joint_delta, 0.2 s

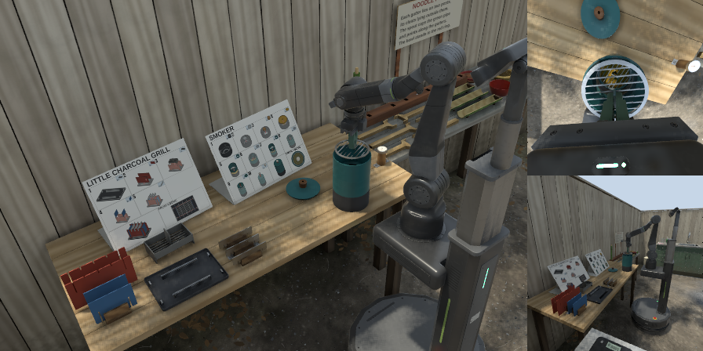R joints -19 7 107 0 66 -2, 378 39 270, 0 0 -100, 36 -93 0, 3. Torso joints 471. Base. Camera -793 1118 1331, 69 -41 -60, -55 -83 -8

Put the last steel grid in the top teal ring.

R500502502500495500497 B500500500
